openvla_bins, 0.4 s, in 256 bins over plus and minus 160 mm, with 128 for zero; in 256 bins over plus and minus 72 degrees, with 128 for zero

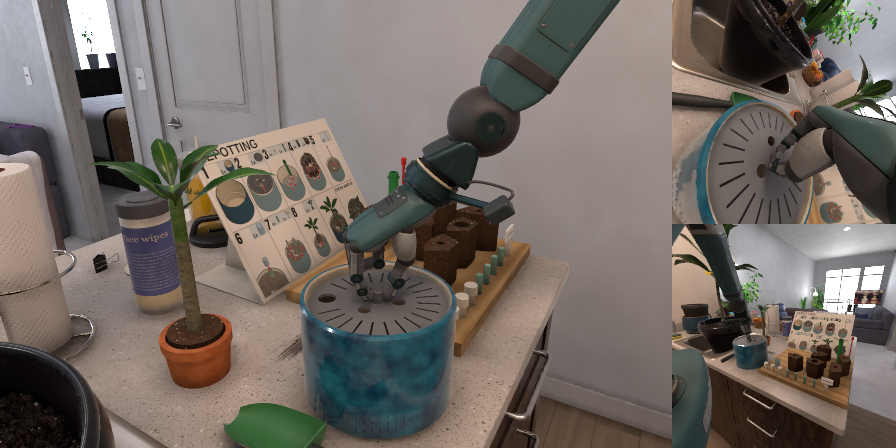R 50 83 607, 0 86 51, -99 8 -13, 4, tips 16 32 124, 16 58 126, 7 45 63. Base. Camera 1358, -3 -93 -36

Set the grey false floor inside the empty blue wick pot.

130 170 144 128 128 128 0 128 128 128 128 128 128 128 128 128 128 128 128
